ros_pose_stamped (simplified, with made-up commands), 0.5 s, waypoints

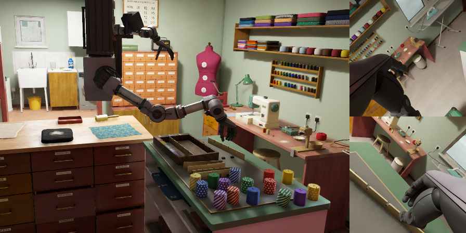R 714 -311 989, 1 2 -100, 86 52 2, 19, tips 15 30 125, 22 64 126, 5 64 126, -12 64 122, -32 65 110. L 416 414 1378, 0 0 -100, -100 0 0, 96, tips 15 12 123, 26 -105 124, 5 -106 125, -16 -106 122, -40 -102 103. Base. Camera 216 -2032 1545, 11 96 -24, 99 -11 3
right_pose: {position: {x: 0.7142, y: -0.3114, z: 0.9893}, orientation: {x: -0.491, y: -0.871, z: -0.013, w: 0.001}}
right_gripper: {position: 0.0188}
right_thumb: {thumb_x: 0.0148, thumb_y: 0.0299, thumb_z: 0.1246}
right_index: {index_x: 0.0220, index_y: 0.0639, index_z: 0.1256}
right_middle: {middle_x: 0.0050, middle_y: 0.0636, middle_z: 0.1256}
right_ring: {ring_x: -0.0123, ring_y: 0.0642, ring_z: 0.1215}
right_little: {little_x: -0.0318, little_y: 0.0649, little_z: 0.1095}
left_pose: {position: {x: 0.4160, y: 0.4140, z: 1.3780}, orientation: {x: -0.707, y: 0.707, z: 0.000, w: 0.000}}
left_gripper: {position: 0.0960}
left_thumb: {thumb_x: 0.0150, thumb_y: 0.0120, thumb_z: 0.1231}
left_index: {index_x: 0.0259, index_y: -0.1054, index_z: 0.1244}
left_middle: {middle_x: 0.0050, middle_y: -0.1062, middle_z: 0.1253}
left_ring: {ring_x: -0.0161, ring_y: -0.1063, ring_z: 0.1217}
left_little: {little_x: -0.0397, little_y: -0.1020, little_z: 0.1032}
base: {forward: 0.0000, left: 0.0000, turn_left: 0.000}

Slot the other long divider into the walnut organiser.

right_pose: {position: {x: 0.7167, y: -0.3133, z: 0.9656}, orientation: {x: -0.492, y: -0.870, z: -0.012, w: -0.006}}
right_gripper: {position: 0.0190}
right_thumb: {thumb_x: 0.0150, thumb_y: 0.0291, thumb_z: 0.1246}
right_index: {index_x: 0.0219, index_y: 0.0641, index_z: 0.1256}
right_middle: {middle_x: 0.0050, middle_y: 0.0630, middle_z: 0.1256}
right_ring: {ring_x: -0.0120, ring_y: 0.0645, ring_z: 0.1218}
right_little: {little_x: -0.0316, little_y: 0.0644, little_z: 0.1095}
left_pose: {position: {x: 0.4158, y: 0.4140, z: 1.3779}, orientation: {x: -0.707, y: 0.707, z: 0.000, w: 0.000}}
